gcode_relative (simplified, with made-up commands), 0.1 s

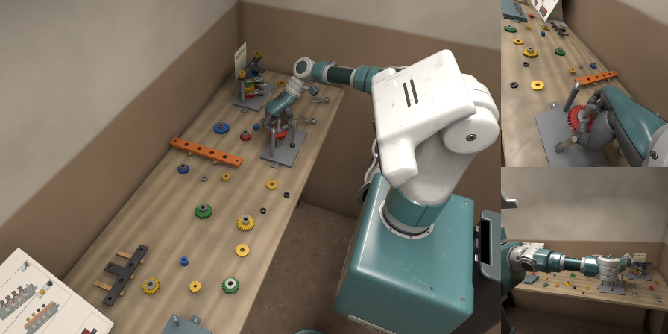R 426 -508 82, -13 20 -97, 78 62 2, 11, tips 17 28 107, 17 64 108, 6 45 62, -10 43 56, -22 42 50. Base. Camera 141 380 924, 27 -62 -74, -92 -40 0

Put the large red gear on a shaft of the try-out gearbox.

G91 G1 X0.0 Y0.1 Z-5.7 A0.0 B0.0 C0.0 S0.0
